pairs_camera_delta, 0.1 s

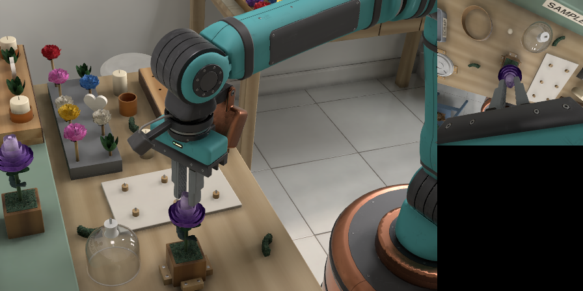R -48 74 1010, -4 81 59, -79 -39 47, 18. Camera 835, 5 -81 -59

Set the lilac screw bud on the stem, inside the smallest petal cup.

position x=+0 y=+1 z=+0 rotation rx=-0.2 ry=+4.2 rz=+3.0 grip=-8
